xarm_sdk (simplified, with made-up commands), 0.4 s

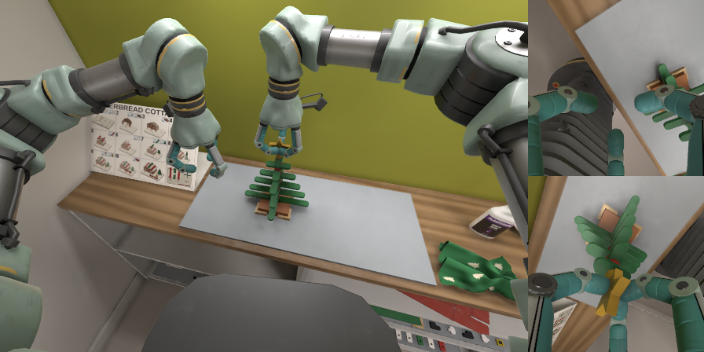R 515 16 226, -1 1 -100, -99 13 1, 6, tips 0 -15 132, 6 7 129, -6 7 130. L 447 180 220, 0 0 -100, 99 -11 0, 42, tips 0 29 132, 25 -14 132, -25 -15 132. Base. Camera 107 10 567, 69 7 -72, 11 -99 0
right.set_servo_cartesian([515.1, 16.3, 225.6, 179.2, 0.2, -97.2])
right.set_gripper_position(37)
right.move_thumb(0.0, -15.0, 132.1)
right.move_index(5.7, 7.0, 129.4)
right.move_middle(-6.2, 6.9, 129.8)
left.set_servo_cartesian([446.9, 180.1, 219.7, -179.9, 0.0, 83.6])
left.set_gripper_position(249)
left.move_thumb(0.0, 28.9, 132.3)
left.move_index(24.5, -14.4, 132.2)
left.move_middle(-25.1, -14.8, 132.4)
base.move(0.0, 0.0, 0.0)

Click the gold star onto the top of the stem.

right.set_servo_cartesian([515.1, 16.4, 218.7, 179.2, 0.2, -97.2])
right.set_gripper_position(0)
right.move_thumb(0.0, -1.0, 122.4)
right.move_index(-5.5, -3.0, 118.2)
right.move_middle(5.5, -3.0, 117.9)
left.set_servo_cartesian([446.9, 180.0, 219.7, -179.9, 0.0, 83.6])
left.set_gripper_position(248)
left.move_thumb(0.0, 29.5, 132.2)
left.move_index(24.3, -14.4, 132.0)
left.move_middle(-24.4, -14.7, 132.6)
